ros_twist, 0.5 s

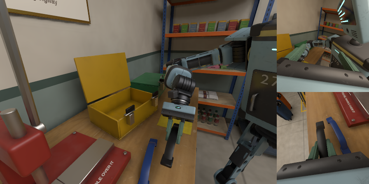R 529 -76 76, 49 49 -72, 70 -71 -1, 24. L 349 86 474, -41 -91 -7, -91 42 -5, 110. Camera 748 196 390, -31 -87 -38, -94 34 -2

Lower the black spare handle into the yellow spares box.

right_twist: {linear: {x: 0.083, y: -0.187, z: 0.122}, angular: {x: 0.00, y: 0.00, z: -0.12}}
right_gripper: {position: 0.000}
left_twist: {linear: {x: 0.000, y: 0.000, z: 0.000}, angular: {x: 0.00, y: 0.00, z: 0.00}}
left_gripper: {position: 0.110}
